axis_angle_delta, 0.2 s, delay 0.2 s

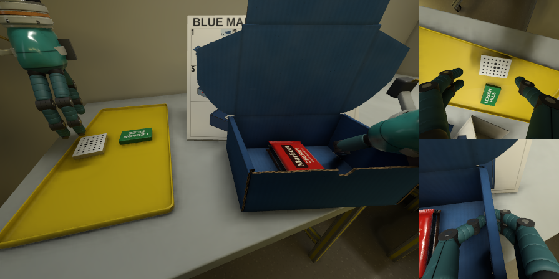R 489 -243 847, 65 -1 -76, 7 -100 6, 3, tips 0 -12 143, 12 8 145, -12 9 146. L 454 313 908, 0 -1 -100, 82 57 -1, 92, tips 0 55 145, 12 -53 147, -12 -54 147. Base. Head 7 33. Camera 196 11 1046, 83 10 -55, 12 -99 0

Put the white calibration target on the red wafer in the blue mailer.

right position: 0.0 0.0 0.0; rotation: 0.71 -0.70 0.04 0.2; gripper: 0.0; thumb: 0.0 1.7 -0.9; index: 0.0 -1.5 -0.8; middle: 0.0 -1.7 -0.9
left position: 1.0 0.8 -3.0; rotation: -0.07 0.01 -1.00 5.5; gripper: 9.3; thumb: 0.0 0.1 0.0; index: 0.0 -0.1 0.0; middle: 0.0 -0.1 0.0
base: 0.0 0.0 0.0
